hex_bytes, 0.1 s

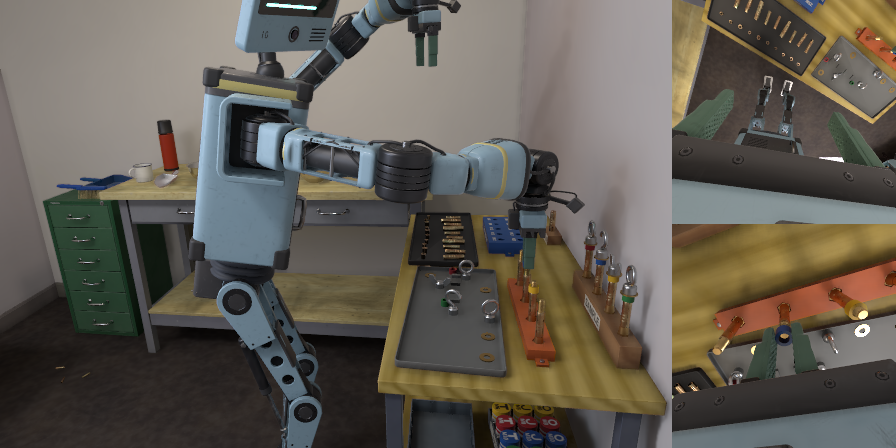R 393 440 1002, 1 100 0, -25 0 -97, 18. L 238 22 1393, 1 100 0, 10 0 -99, 110. Base. Camera 558, -2 31 95, 100 6 0

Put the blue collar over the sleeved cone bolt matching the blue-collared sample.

7FF801836800800800E06800800800800800800000800800800
